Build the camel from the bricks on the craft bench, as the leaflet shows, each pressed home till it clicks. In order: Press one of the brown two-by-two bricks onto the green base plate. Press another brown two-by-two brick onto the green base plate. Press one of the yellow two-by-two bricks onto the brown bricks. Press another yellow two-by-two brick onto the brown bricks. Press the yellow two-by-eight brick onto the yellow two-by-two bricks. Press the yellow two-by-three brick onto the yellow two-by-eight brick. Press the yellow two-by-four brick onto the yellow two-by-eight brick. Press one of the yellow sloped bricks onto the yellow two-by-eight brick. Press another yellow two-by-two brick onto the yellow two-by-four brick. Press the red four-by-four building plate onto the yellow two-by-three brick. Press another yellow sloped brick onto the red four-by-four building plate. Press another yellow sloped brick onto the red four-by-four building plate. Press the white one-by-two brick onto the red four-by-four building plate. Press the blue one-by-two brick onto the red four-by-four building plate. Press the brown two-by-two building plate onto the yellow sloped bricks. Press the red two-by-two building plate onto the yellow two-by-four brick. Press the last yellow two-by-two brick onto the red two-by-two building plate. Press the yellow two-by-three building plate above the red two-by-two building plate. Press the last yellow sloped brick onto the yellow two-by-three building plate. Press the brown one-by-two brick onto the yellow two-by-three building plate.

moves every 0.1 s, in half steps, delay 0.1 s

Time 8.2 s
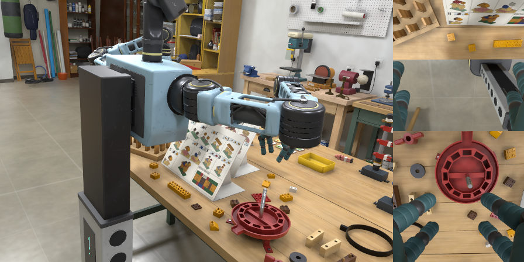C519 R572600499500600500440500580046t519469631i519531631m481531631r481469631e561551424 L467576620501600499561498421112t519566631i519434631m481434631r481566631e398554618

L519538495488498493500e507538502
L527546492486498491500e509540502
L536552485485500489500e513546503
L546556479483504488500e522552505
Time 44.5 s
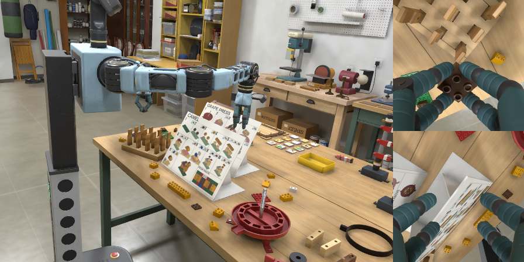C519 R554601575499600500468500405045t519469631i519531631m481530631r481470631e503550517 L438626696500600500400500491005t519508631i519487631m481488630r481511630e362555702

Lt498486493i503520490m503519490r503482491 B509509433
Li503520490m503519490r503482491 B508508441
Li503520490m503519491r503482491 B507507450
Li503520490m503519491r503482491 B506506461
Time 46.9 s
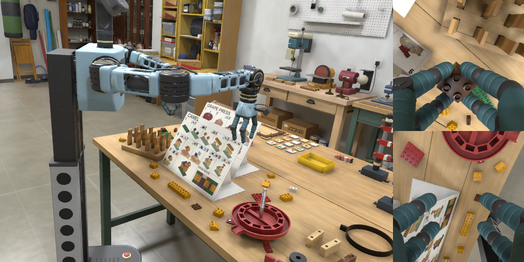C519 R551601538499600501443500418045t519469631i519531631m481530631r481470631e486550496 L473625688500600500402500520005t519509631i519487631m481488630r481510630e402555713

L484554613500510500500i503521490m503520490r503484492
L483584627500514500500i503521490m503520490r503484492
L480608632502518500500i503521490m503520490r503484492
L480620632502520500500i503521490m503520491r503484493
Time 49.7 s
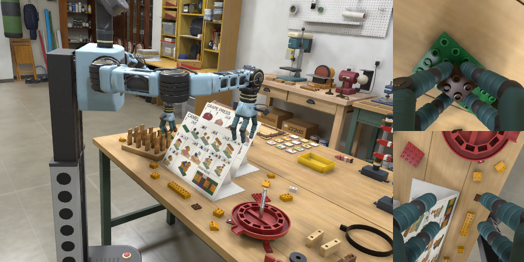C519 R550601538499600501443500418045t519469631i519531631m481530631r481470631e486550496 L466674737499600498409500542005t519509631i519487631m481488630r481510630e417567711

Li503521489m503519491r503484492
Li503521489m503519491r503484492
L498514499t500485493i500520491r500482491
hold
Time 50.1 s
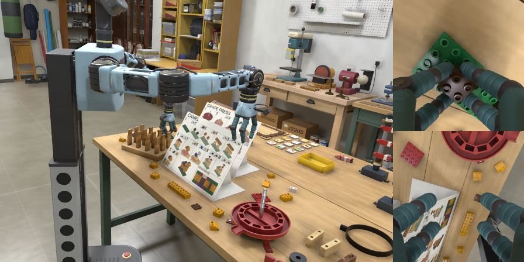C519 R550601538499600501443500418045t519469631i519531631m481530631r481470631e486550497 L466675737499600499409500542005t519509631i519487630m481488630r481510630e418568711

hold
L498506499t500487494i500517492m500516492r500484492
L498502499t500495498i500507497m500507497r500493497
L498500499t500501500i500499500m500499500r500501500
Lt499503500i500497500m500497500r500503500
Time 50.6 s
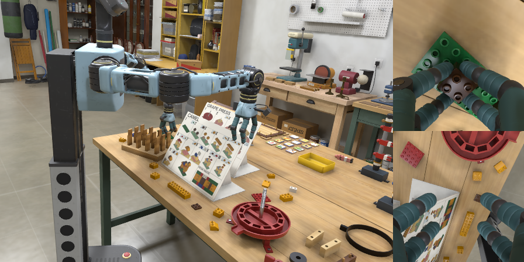C519 R551601538499600501443500418045t519469631i519531631m481530631r481470631e486550497 L466675737499600498409500542006t520509631i519487631m481488630r481511630e418568711

L498498499t499505500i500496500m500495500r500504500
L498496499t499510500i500492500m500491500r500508500
L498494499t499511500i500492500m500490501r500510501
Lt500507500i500496501m500495501r500507501
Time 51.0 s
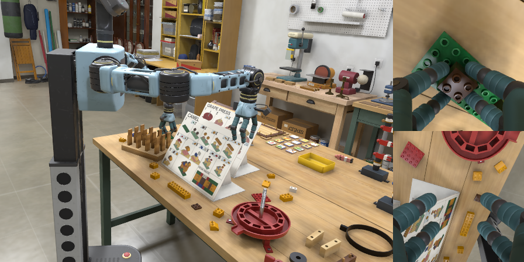C519 R551601538499600500443500418045t519469631i519531631m481530631r481470631e486550496 L466675737499600498409500542019t519517631i519481631m481482630r481516630e417567711

L499494496t500501500i500501501m500500501r500502501
Li500502500r500499500
L500496498i500502500m500502500
hold
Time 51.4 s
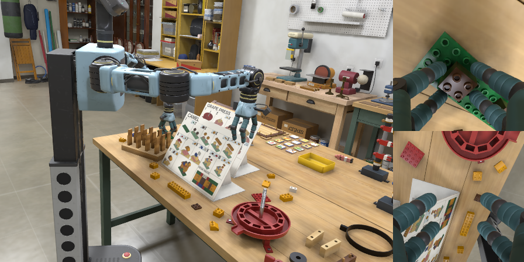C519 R551601538499600500443500418045t519469631i519531631m481530631r481470631e486550496 L466674737499600498409500542024t519520631i519480631m481480631r481520631e417567711

hold
hold
hold
L497498497
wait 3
Lt500495500i500505500m500505500r500495500
hold
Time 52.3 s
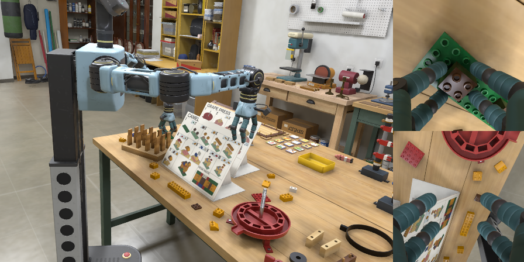C519 R551601538499600500443500418045t519469631i519531631m481530631r481470631e486550496 L466674737499600498409500542023t519520631i519480631m481480631r481520631e417567711

Lt500495500i500505500m500505500
Lt500495500i500506500m500505500r500495500
Lt500495500i500505500m500505500r500495500
Lt500495500i500506500m500505500
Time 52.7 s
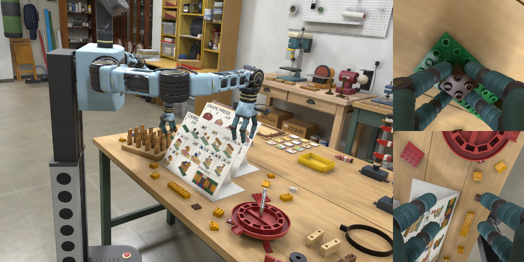C519 R551601538499600500443500418045t519469631i519531631m481530631r481470631e486550496 L466674737499600498409500542011t519513631i519486631m481486631r481515631e417567711

Lt500497499i500505498m500505498r500496498
Lt500493496i500513494m500513494r500488495
Lt500488494i500520490m500520490r500481491
Lt500487494i500521489m500520490r500479490
L500500498r500480490
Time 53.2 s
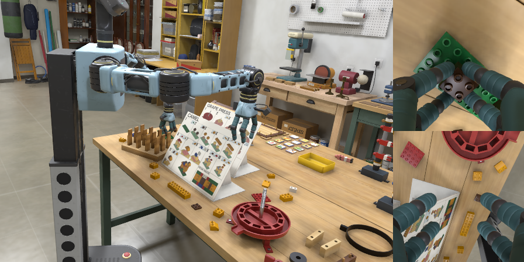C519 R551601538499600500443500418045t519469631i519531631m481530631r481470631e486550496 L466674737499600498409500542005t519511630i519489631m481489631r481513631e417567711

L500502498i500519490
L498506499t499489495
L498508499
L498512499
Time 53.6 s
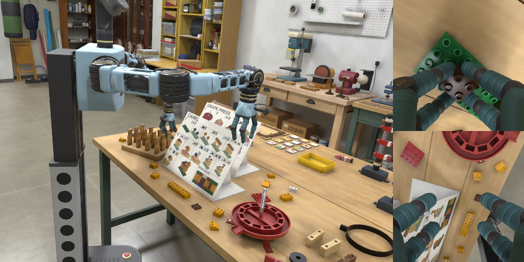C519 R550601538499600501443500418045t519469631i519531631m481530631r481470631e486550496 L466674737499600498409500542005t519510630i519489631m481489630r481512630e417567711

L498516499
hold
hold
hold
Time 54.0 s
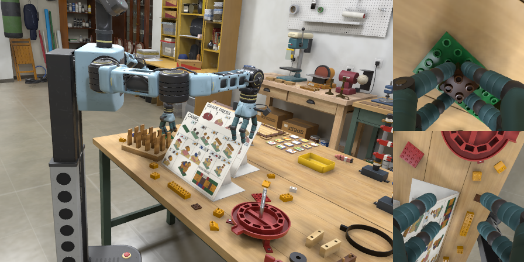C519 R550601537499600501443500418045t519469631i519531631m481530631r481470631e486550497 L466675737500600499409500542004t519510630i519490630m481489630r481512630e418568711

L498508499t500492497i500514494m500514494r500485494
L498500499t500497499i500505498m500505498r500495498
Lt500501500i500499500m500499500r500501500
L498498499t500503500i500497500m500497500r500503500
Lt500505500i500495500m500495500r500505500
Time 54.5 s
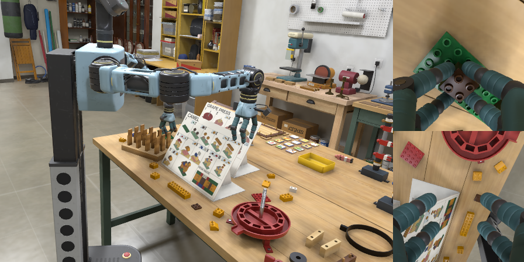C519 R551601538499600501443500418045t519469631i519531631m481530631r481470631e486550497 L466674737499600498409500542007t520512630i519488630m481488630r481514630e417567711

L498496499t499509500i500491500m500491500r500508500
L498490499t499510500i500490500m500490500r500508500
L497478497t499506501i500494501m500494501r500503501
L498446492t500502501i500498501m500498501
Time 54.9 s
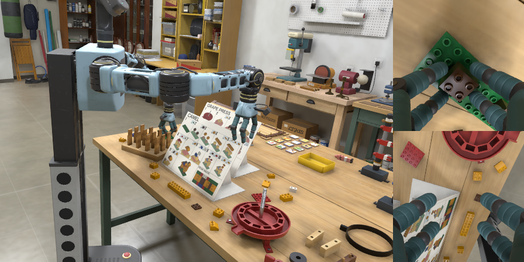C519 R551601538499600500443500418045t519469631i519531631m481530631r481470631e486550496 L466674737499600498409500542025t519521630i519480630m481479630r481522631e417567711

L497414480
L497384451500496498500t500499500m500501500
L493372417500492500500
L492382381500486500500
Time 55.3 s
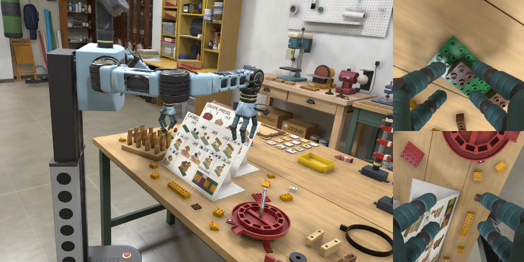C519 R551601538499600500443500418045t519469631i519531631m481530631r481470631e486550496 L466661733500600498409500541026t519521631i519479631m481479631r481521631e409561713

L490400354500482500500
L490420336500478500500
L489436326500476500500
L490450319500474500500
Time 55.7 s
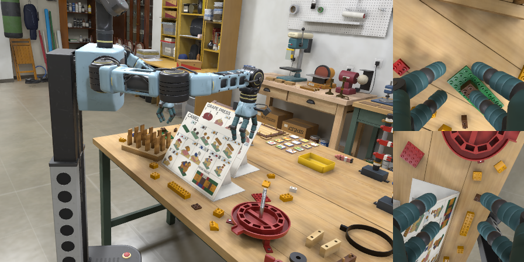C519 R550601538499600501443500418045t519469631i519531631m481530631r481470631e486550497 L465645710500600499405500532026t519521631i519479631m481479631r481521631e397555713

L493460315500474500500
L501468315500472500500
L511476314498472500500
L517486313498472500500e623534497
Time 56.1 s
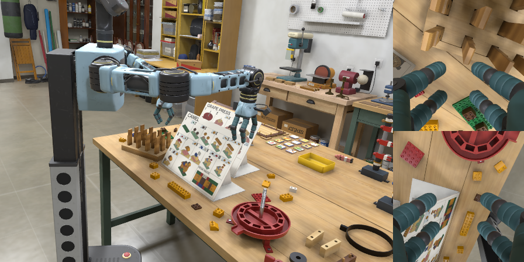C519 R550601538499600500443500418045t519469631i519531631m481530631r481470631e486550497 L465639682501600501402500518026t519521631i519479631m481479631r481521631e399555713

L517494313498474500500e647536486
L509506315500476500500e663540467
L499516317500478500500e664548448
L480536324498480500500e653558433
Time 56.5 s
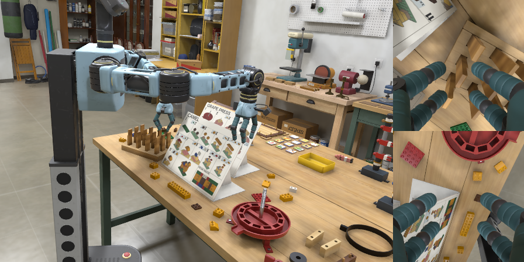C519 R551601538499600500443500418045t519469631i519531631m481530631r481470631e486550497 L468638652500600501400500503026t519521631i519479631m481479631r481521631e420561711

L468556339498484499500
L457580371498488499500
L453596406498492499500
L464594443
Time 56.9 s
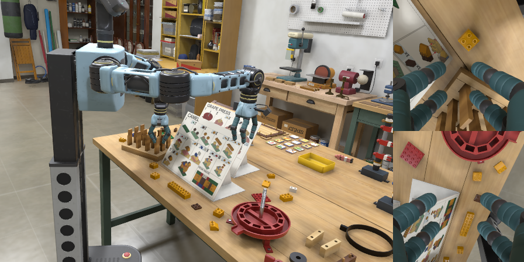C519 R551601538499600501443500418045t519469631i519531631m481530631r481470631e486550496 L464648628500600501400500495026t519521631i519479631m481479631r481521631e442571700

L476582469
L487554487
hold
hold
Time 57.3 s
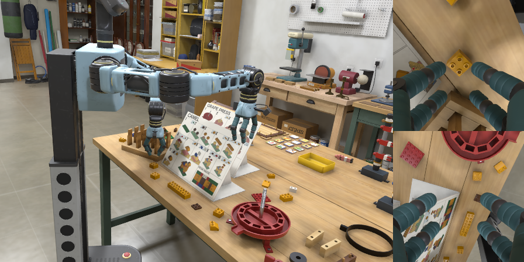C519 R551601538499600501443500418045t519469631i519531631m481530631r481470631e486550496 L460660623500600501400500493026t519521631i519479631m481479631r481521631e446581694

hold
hold
L498500500
hold
hold
L499502502
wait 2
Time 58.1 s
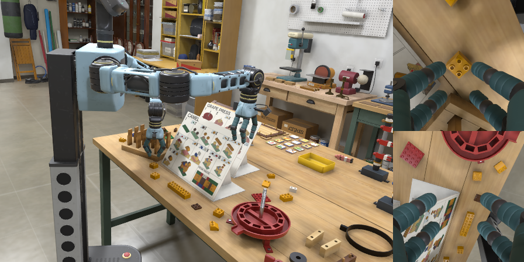C519 R551601538499600501443500418045t519469631i519531631m481530631r481470631e486550496 L460660623501600500400501493026t519521631i519479631m481479631r481521631e445581693

hold
L497522503
L495546505
L496560507500498500500e500518490
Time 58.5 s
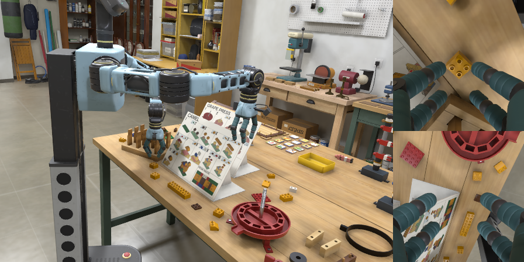C519 R551601538499600501443500418045t519469631i519531631m481530631r481470631e486550496 L460662623500600500400500493026t519521631i519479631m481479631r481521631e445581693

L498562507
L497554505
L499544502500500500500
L498530500
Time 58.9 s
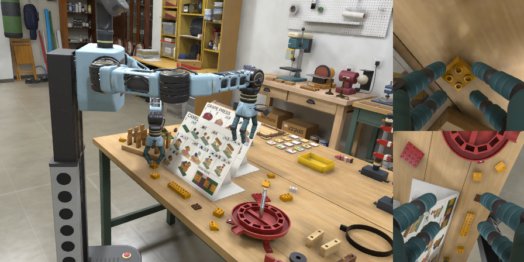C519 R551601538499600501443500418045t519469631i519531631m481530631r481470631e486550496 L460672624500600500400500492026t519521631i519479631m481479631r481521631e445585692

L498522500
hold
hold
hold
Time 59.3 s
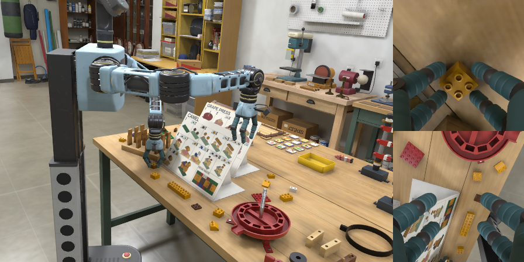C519 R551601538499600501443500418045t519469631i519531631m481530631r481470631e486550496 L460676624500600500400500493026t519521631i519479631m481479631r481521631e445587690

hold
Lt500495500i500506500m500505500r500494500
hold
Lt500495500m500505500r500494500
Lt500495500i500506500m500505500r500494500
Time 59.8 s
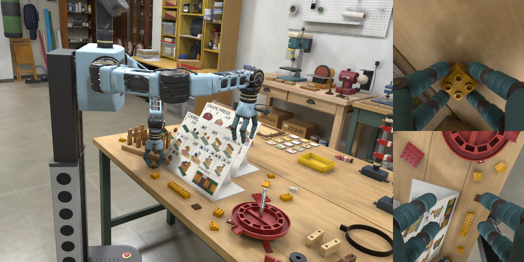C519 R551601538499600501443500418045t519469631i519531631m481530631r481470631e486550496 L460676624500600500400500493018t519517631i519483631m481483631r481517631e445587690

Lt500495500i500506500m500505500r500494500
Lt500495500m500505500r500494500
Lt500499500i500502499m500501500r500498499
L498500500t500495498i500509496m500508497r500491496
Lt500490495i500517492m500516493r500483492
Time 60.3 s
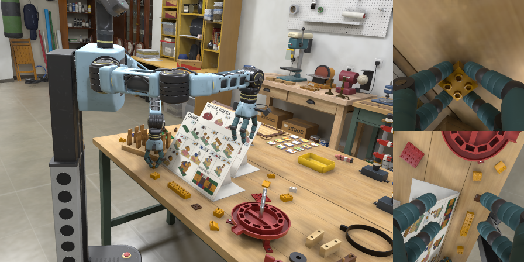C519 R551601538499600501443500418045t519469631i519531631m481530631r481470631e486550496 L460676624500600500400500493010t519513632i519487632m481486632r481513632e445587691

Lt500486493i500522489m500521489r500478489
hold
Lt499489495
Lt499490496m500518491
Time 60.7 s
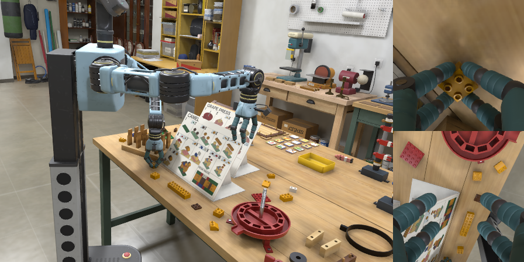C519 R551601538499600501443500418045t519469631i519531631m481530631r481470631e486550496 L460676624500600500400500493004t520510629i519489630m481488630r481511631e445587690

Li500519491
hold
hold
hold
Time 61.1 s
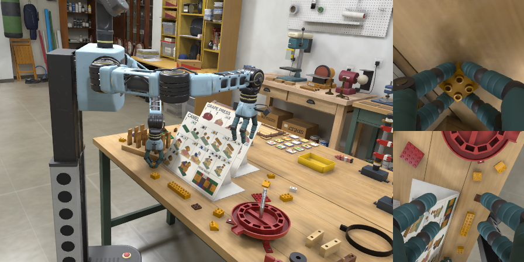C519 R551601538499600501443500418045t519469631i519531631m481530631r481470631e486550496 L460676624500600500400500493004t520510630i519490630m481488630r481511631e445587690

hold
L498498500
L498492500
L498482500
L499452502
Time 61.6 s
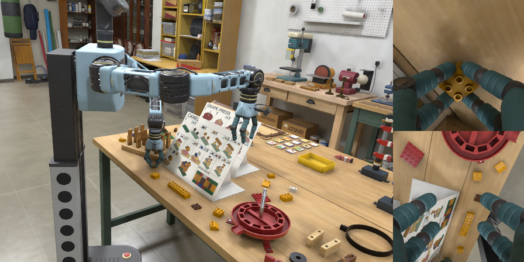C519 R551601538499600501443500418045t519469631i519531631m481530631r481470631e486550496 L460675624500600500400500493004t520510630i519490630m481488630r481511631e445587691

L501418506
L514384517500502500500e498440535
L526362531500504500500e492424545
L538358555500506500500e476412555
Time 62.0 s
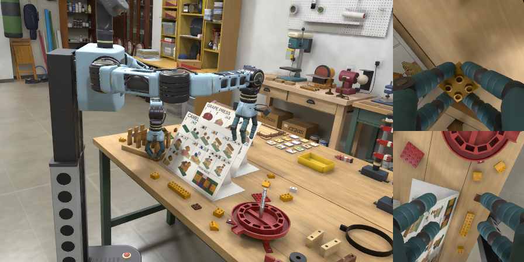C519 R551601538499600501443500418045t519469631i519531631m481530631r481470631e486550496 L461662625500600500400500493004t520510630i519490630m481488630r481511631e444582694

L544366580500510500500
L538384608500512502500
L527404631500512502500
L513424649500512502500
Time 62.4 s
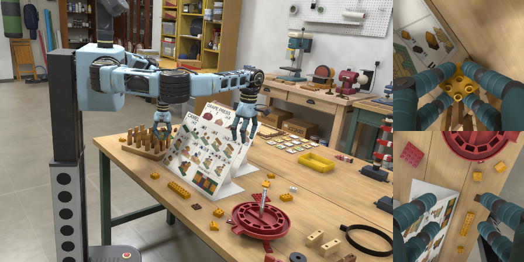C519 R551601538499600501443500418045t519469631i519531631m481530631r481470631e486550496 L468641638500600500400500498004t520510630i519490630m481488630r481511631e438568704

L499440659500514500500
L488452665502514500500
L476462668502516500500
L464472669502516500500i501518491m501519491r501479489
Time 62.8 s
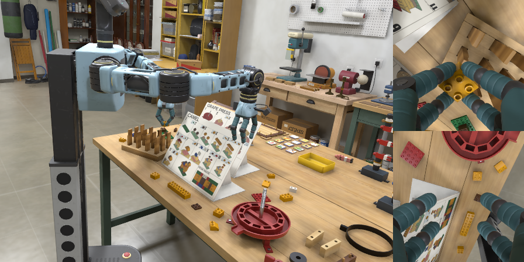C519 R550601538499600501443500418045t519469631i519531631m481530631r481470631e486550496 L468632664500600499400500505004t520510630i519490630m481488630r481511631e415559712

L456478667502518500500
L454488667502520500500
Re503500503 L458494668502520501500e413488482
L469504672502520501500e443494487
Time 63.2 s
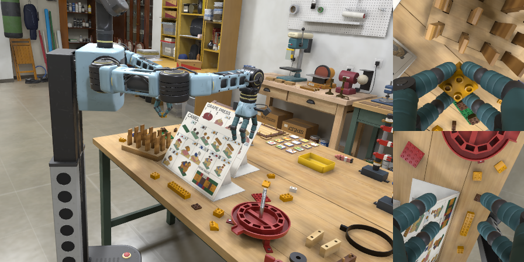C519 R550601538499600501443500418045t519469631i519531631m481530631r481470631e486550496 L462629690501600499401501516004t520510630i519490630m481488630r481511631e393553712

L478512674502518501500e472500494
L486522674502518500500t498491496i501518491m501519490r501479489e498504500
L492530673502518500500
L493542668502516500500
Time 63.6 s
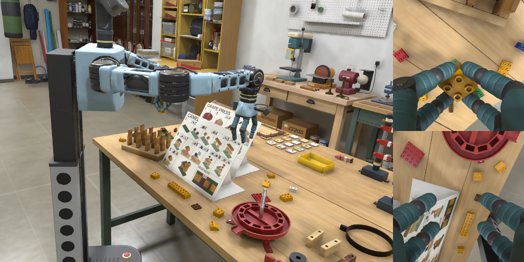C519 R551601538499600501443500418045t519469631i519531631m481530631r481470631e486550497 L459631717500600499403500526004t519510630i519490630m481488630r481511631e386553710

L493556662502514500500t499491496i501518491m501520490r501479488
L495578649504512499500i501518491m501520490r501479488
L495598633504512499500i501518491m501520490r501479488
L496616604i501518491m501520490r501479489
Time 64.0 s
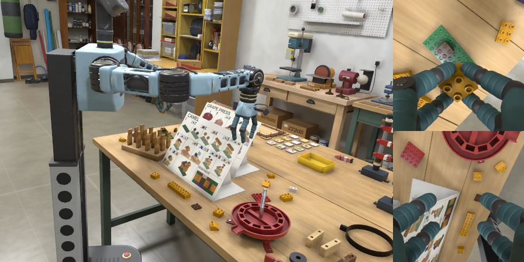C519 R550601538499600500443500418045t519469631i519531631m481530631r481470631e486550497 L459641743500600498406501533004t519510630i519490630m481488630r481511631e394555712

L495622575i501518491m501520490r501479489
L497610546i501518491m501520490r501479489
L496588526i501518491m501520490r501479489
L496554511i501518491m501520490r501479489
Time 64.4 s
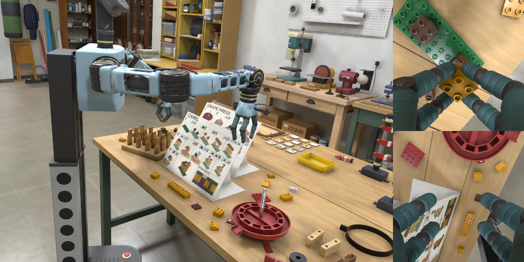C519 R551601538499600500443500418045t519469631i519531631m481530631r481470631e486550496 L459659754500600498407500536004t519510630i519490630m481488630r481511631e409561713

Li501518491m501520490r501479489
Li501518491m501520490r501479489
Li501518491m501520490r501479489
L500500498i501518491m501520490r501479489
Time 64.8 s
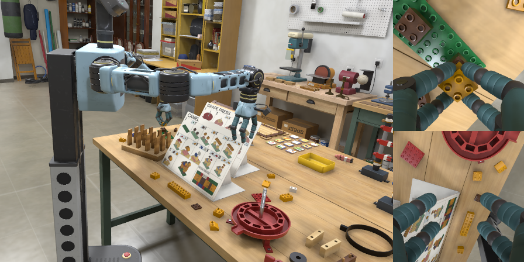C519 R550601538499600500443500418045t519469631i519531631m481530631r481470631e486550496 L458665756500600499407500536004t519510630i519490630m481488630r481511631e414565712

Li501518491m501520490r501479489
L500502498t499493497i501515493m501517492r501482491
L500506498502496500500t499495499i501512495m501514494r501485493
L499512496502494500500i501512495m501514494r501484493
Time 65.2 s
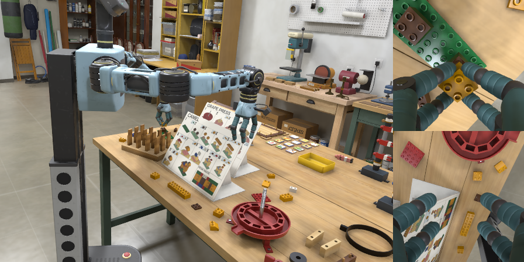C519 R551601538499600500443500418045t519469631i519531631m481530631r481470631e486550496 L458665756500600500407500536005t519511630i519490630m481488630r481511631e414565712

L497516497t499494498i501511495m501515493r501484492
L497514497i501511495m501514493r501484492
L498512499i501511495m501514493r501484492e518504496
L500508498i501511495m501514493r501484492
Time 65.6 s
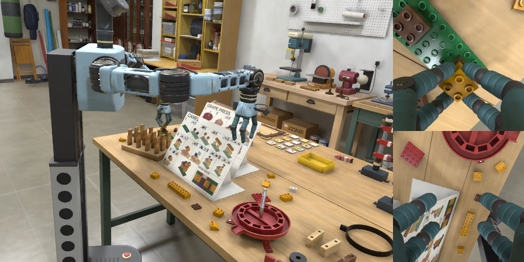C519 R551601538499600500443500418045t519469631i519531631m481530631r481470631e486550496 L458668756500600500406500533006t519511631i519490630m481488630r481511631e415566711

L500506498i501511495m501514494r501484493
L498506499i501512495m501515494r501484493
L498508499i501512495m501515494r501484493
L498512499i501512495m501514494r501484493
